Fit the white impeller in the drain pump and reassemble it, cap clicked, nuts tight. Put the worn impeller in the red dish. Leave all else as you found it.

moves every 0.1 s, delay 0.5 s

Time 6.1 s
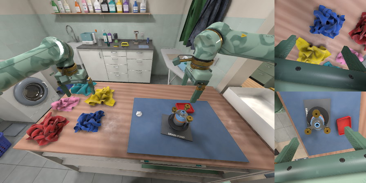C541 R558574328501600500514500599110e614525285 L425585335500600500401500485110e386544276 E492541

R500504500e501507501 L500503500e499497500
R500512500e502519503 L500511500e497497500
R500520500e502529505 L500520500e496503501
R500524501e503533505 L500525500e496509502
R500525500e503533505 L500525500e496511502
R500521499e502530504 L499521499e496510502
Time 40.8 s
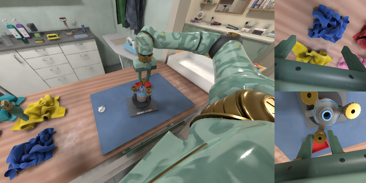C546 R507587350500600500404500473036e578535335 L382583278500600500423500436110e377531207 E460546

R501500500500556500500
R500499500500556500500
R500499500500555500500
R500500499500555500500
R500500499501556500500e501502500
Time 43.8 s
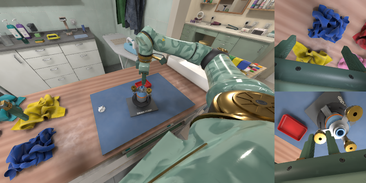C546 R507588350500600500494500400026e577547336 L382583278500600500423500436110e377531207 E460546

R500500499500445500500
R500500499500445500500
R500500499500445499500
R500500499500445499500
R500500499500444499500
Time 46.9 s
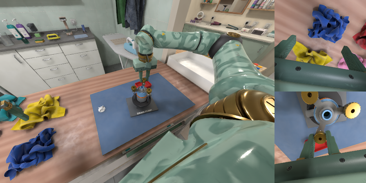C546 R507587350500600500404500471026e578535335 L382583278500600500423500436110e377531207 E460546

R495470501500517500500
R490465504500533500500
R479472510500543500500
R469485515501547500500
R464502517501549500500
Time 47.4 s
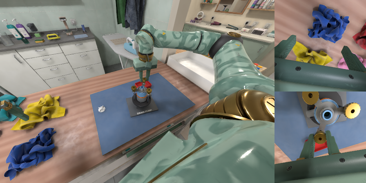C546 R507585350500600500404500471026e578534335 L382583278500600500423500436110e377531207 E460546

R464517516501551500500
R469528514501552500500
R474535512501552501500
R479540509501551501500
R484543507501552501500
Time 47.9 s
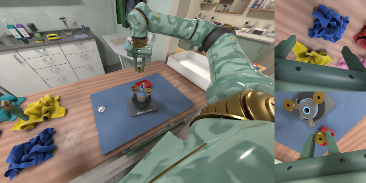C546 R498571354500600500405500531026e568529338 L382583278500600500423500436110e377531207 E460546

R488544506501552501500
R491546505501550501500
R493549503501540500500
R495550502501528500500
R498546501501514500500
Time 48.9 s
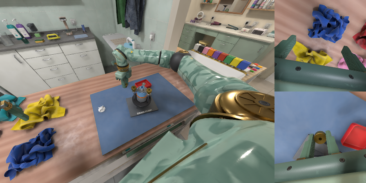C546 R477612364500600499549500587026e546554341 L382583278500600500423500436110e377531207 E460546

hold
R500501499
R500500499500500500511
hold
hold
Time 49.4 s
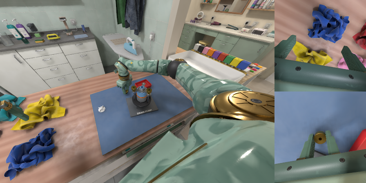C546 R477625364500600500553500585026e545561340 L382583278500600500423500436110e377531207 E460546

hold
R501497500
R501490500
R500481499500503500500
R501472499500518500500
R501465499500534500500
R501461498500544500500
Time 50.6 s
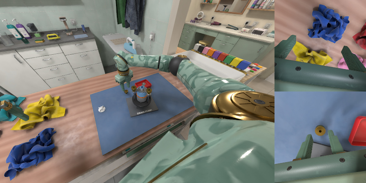C546 R477614364499600500573500568037e547557341 L382583278500600500423500436110e377531207 E460546

R510465482499549500500e508483501
R512468478499549500500e512481500
R515475472499550500500e515486499
R518483468500550500500e518491498
R520494465499550500500e519499497
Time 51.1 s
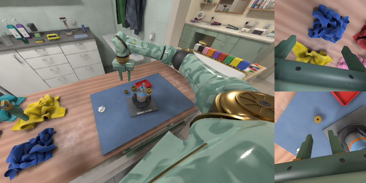C546 R479592360499600501599501483037e549550342 L382583278500600500423500436110e377531207 E460546

R519503466499548500500e518505497
R515511473499540500500
R510514481499531499500
R505509491499517499500
R502504497
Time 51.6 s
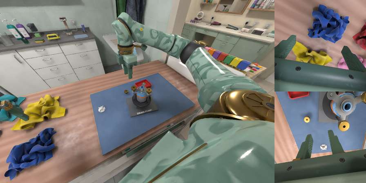C546 R486577348499600501545501411037e556543342 L382583278500600500423500436110e377531207 E460546

hold
hold
R500510499
R500519498
R500519499
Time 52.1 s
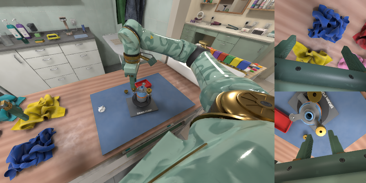C546 R493581336500600500481500402037e562547340 L382583278500600500423500436110e377531207 E460546

R500512499
R501506499
hold
hold
R500500500500500501463
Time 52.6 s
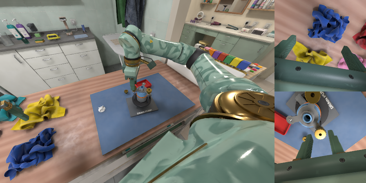C546 R493585335500600500481500402037e563550340 L382583278500600500423500436110e377531207 E460546

hold
hold
hold
R500499500500496500500
R500499500500477500500
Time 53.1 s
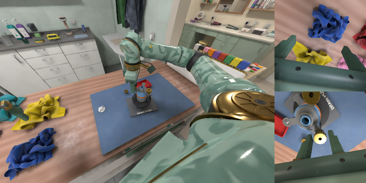C546 R493589335500600500481500402037e563552340 L382583278500600500423500436110e377531207 E460546

R500499500500456500500
R500499500500447500500
R500499500500445499500
R500499500500445499500
R500499500500445500500
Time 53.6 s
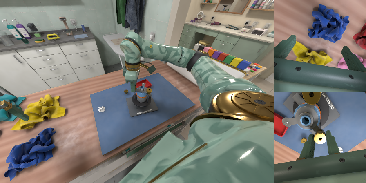C546 R493589335500600500483500401027e563552340 L382583278500600500423500436110e377531207 E460546

R500499500500445500500
R500499500500444499500
R500500500500444499500
R500500500500445499500
R500500500500445499500
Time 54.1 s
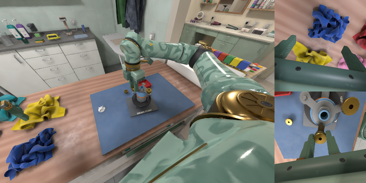C546 R493589335500600500570500428027e564547340 L382583278500600500423500436110e377531207 E460546

R500500500500445499500
R500500500500444499500
R500500500500445499500
R500500500500445500500
R500500500501445500500
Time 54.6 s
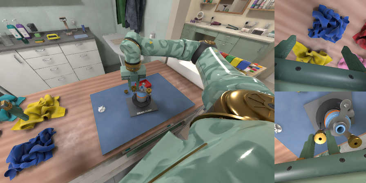C546 R493589335499600500597501524027e565542340 L382583278500600500423500436110e377531207 E460546

R500500500501445500500
R500500500500445500500
R500500500500444500500
R500500500500444500500
R500500500500444500500
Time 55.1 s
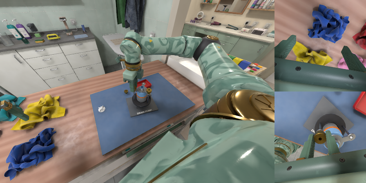C546 R493589335499600499529501596027e566538340 L382583278500600500423500436110e377531207 E460546

R500500500500445500500
R500500500500445500500
R500500500500445500500
R500500500500444500500
R500500500500448500500
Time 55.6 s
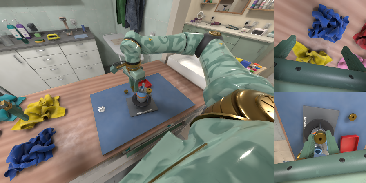C546 R493589335500600499432500574027e566535339 L382583278500600500423500436110e377531207 E460546

R500500500500468500500
R500500500500488500500
Re500495500
hold
hold
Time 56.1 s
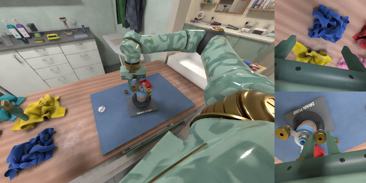C546 R493589335500600500402500479027e566532339 L382583278500600500423500436110e377531207 E460546

R500500500500501500510
R500501500500504500508
R500501500500523500500
R501500499500544500500
R501499499500553500500
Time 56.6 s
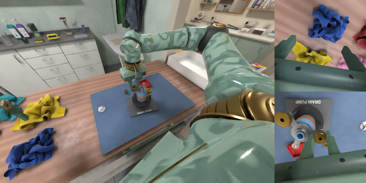C546 R493588335500600500412500452027e566529339 L382582278500600500423500436110e377530207 E460546

R500499499500555500500
R500499500500555500500
R500500500501555500500
R501500499501555500500
R500499499500556501500
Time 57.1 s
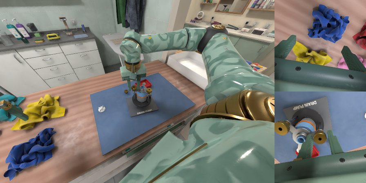C546 R493589335500600500401500484035e566530339 L382582278500600500423500436110e377530207 E460546

R500499500500556501500
R500500500500555500500
R501500499500555500500
R501499500501555500500
R501499500500555500500
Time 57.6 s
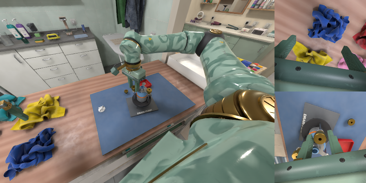C546 R493589335500600500435500576035e566534339 L382582278500600500423500436110e377530207 E460546

R500500499500556500500
R500500499500556500500
R500499500500555500500
R500499500500554500500
R500500499501555500500
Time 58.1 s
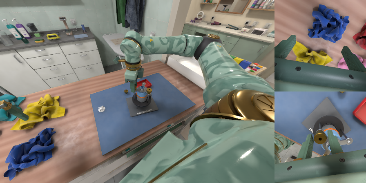C546 R493588335500600500533500594035e566538340 L382582278500600500423500436110e377530207 E460546

R500500499501556500500
R500499500500556500500
R500499500500555500500e499505500
R500500499500551500465
R501500499500532500500
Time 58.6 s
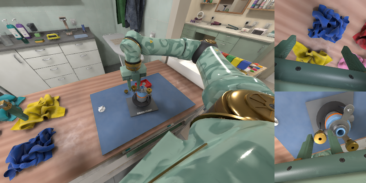C546 R493588335500600500598500519035e565542340 L382582278500600500423500436110e377530207 E460546

R500501500500508500500
R500501500500479500500
R500501500500456500500
R500501500500445500500
R500501500500443500500
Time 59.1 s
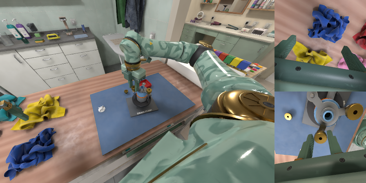C546 R493588335500600500568500426027e564546340 L382583278500600500423500436110e377531207 E460546

R500501500500443500500
R500501500500443500500
R500501500500444500500
R500501500500444499500
R500501500500443499500
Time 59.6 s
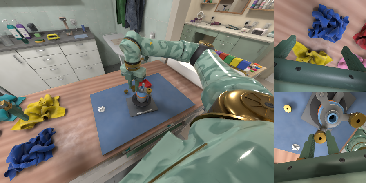C546 R493588335500600500592500461027e565544340 L382583278500600500423500436110e377531207 E460546

R500501500500443499500
R500501500500444499500
R500501500500444499500
R500501500500443500500
R500501500500444500500
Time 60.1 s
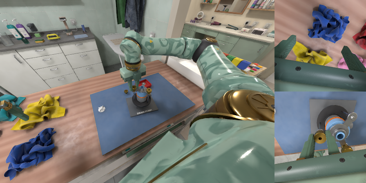C546 R493588335499600500580500559027e565540340 L382583278500600500423500436110e377531207 E460546

R500501499500444500500
R500501499500444500500
R500501499500444500500
R500501499500444500500
R500501499500444499500
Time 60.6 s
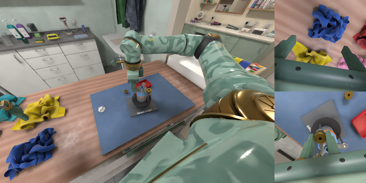C546 R493588335500600500489500599027e566536340 L382583278500600500423500436110e377531207 E460546

R500501499500444499500
R500501499500443500500
R500501499500447500510e499491499
R500501499500467499508
R500502499500492500500
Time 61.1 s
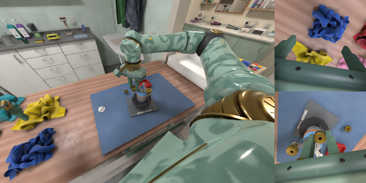C546 R493588335499600500409500541027e566533339 L382583278500600500423500436110e377531207 E460546

R500500500500521500500
R501499500500543500500
R501499500500554500500
R500500500501555500500
R500500500501555500500
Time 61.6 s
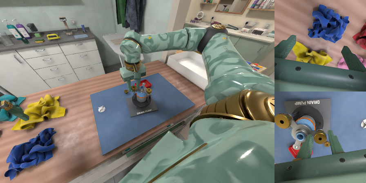C546 R493589335500600500411500454035e565530339 L382583278500600500423500436110e377531207 E460546

R500499499500555500500
R501499499500555500500
R501500499500555500500
R500500500501555500500
R500499500501555500500
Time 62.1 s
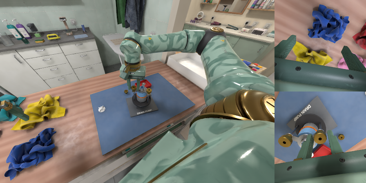C546 R493589336500600500403500525035e565532339 L382583278500600500423500436110e377531207 E460546

R500499500500555501500
R501500499500556501500
R501500499500555500500
R500499500500555500500e499502500
R500499500501555500500
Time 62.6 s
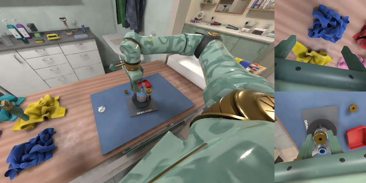C546 R493589335500600500472500596035e565536340 L382583278500600500423500436110e377531207 E460546

R500500499501555500500
R500500499500556500500
R500499500500556500500
R500499500500555500500
R500500499500555500500
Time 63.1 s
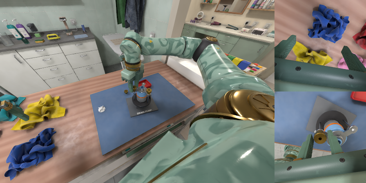C546 R493589335500600499569501573035e565540340 L382583278500600500423500436110e377531207 E460546

R501500499500555500500
R501500500500551500500
R500500500500532500500
R500499499500512500500
hold
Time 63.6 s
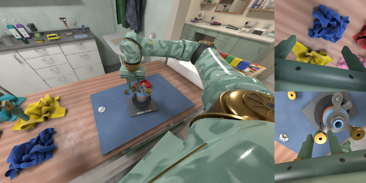C546 R493589336500600500598500478035e565544340 L382583279500600500423500436110e377531207 E460546

hold
hold
hold
R500501500500500500466
R500501500500496500500
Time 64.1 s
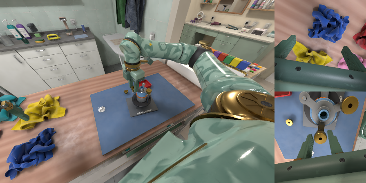C546 R493589335500600500560500420035e564547340 L382583279500600500423500436110e377531207 E460546

R500501500500477500500
R500501500500456500500
R500501500500446500500
R500501500500444500500
R500501500500444500500
R500501500500444500500
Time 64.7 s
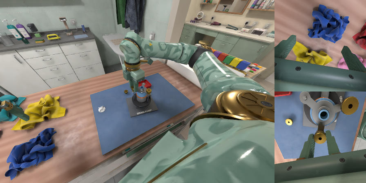C546 R493589336500600500565500424027e564547340 L382583279500600500423500436110e377531207 E460546

R500501500500444500500
R500501500500445500500
R500500500500445500500
R500500500500444500500
R500500500500444500500
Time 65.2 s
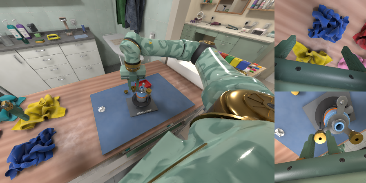C546 R493589336500600500599500513027e565543340 L382583279500600500423500436110e377531207 E460546

R500500500500445500500
R500500500500445499500
R500500500500445499500
R500500499500444500500
R500500499500444500500
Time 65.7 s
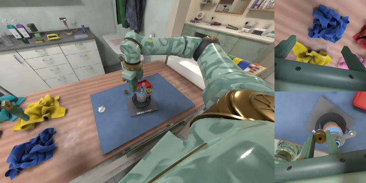C546 R493589336499600500539500592027e565539340 L382583279500600500423500436110e377531207 E460546

R500500499500445500500
R500500499500445500500
R500500499500445500500
R500500499500444500500
R500500499500444500500
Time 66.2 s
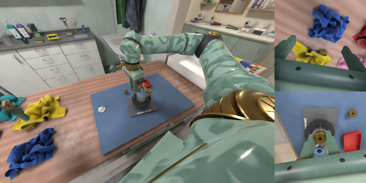C546 R493589336500600500441500580027e566535339 L382583279500600500423500436110e377531207 E460546

R500500499500448500510
R500501499500468500508
R500501500500492500500
R500500500500521500500
R500499500500544500500
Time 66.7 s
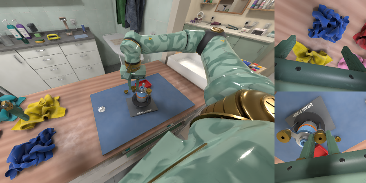C546 R493589336499600500401499490027e566532339 L382583279500600500423500436110e377531207 E460546

R501499500501554500500e500501500
R501500499500555500500
R500499499500555500500
R500500500500556500500
R500500500500556500500
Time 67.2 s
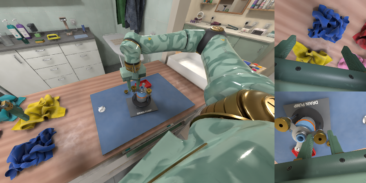C546 R493589336500600500404499474035e566531339 L382583279500600500423500436110e377531207 E460546

R501500499500555500500
R501499500501555500500
R500499500501556500500
R500499500500556500500
R500499499500555500500
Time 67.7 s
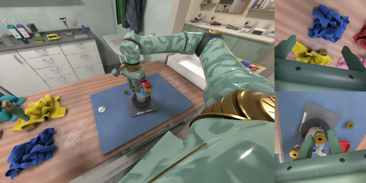C546 R493590336500600500428500570035e565534339 L382584279500600500423500436110e377531207 E460546

R501500499500555500500
R500500499501555500500
R500499500501555500500
R500499500500555500500
R500500500500555501500
